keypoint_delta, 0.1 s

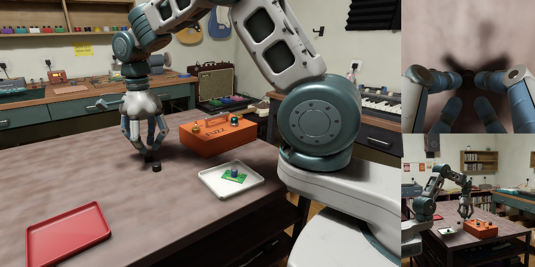R -162 288 584, 1 100 -2, 17 2 99, 30, tips 0 -24 157, 24 0 157, 0 25 157, -25 0 157. Base. Camera 1222, -1 41 91, 100 3 0

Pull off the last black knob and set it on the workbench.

R518449516499500496501500505t500500500i501500500m500500500r500500501 B500500500
